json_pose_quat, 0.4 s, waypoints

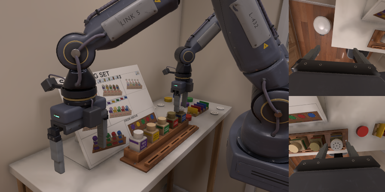R 410 -47 102, -1 0 -100, -6 -100 0, 60. L 398 515 158, 0 0 -100, 0 -100 0, 110. Base. Camera 59 808 427, 51 -81 -29, -84 -54 3
{"right": {"position": [0.410, -0.047, 0.102], "rotation": [0.001, 1.000, -0.028, -0.003], "gripper": 0.060}, "left": {"position": [0.398, 0.515, 0.158], "rotation": [0.000, 1.000, 0.000, -0.001], "gripper": 0.110}, "base": [0.000, 0.000, 0.000]}

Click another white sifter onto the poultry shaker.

{"right": {"position": [0.453, -0.074, 0.132], "rotation": [0.001, 1.000, -0.007, -0.003]}}
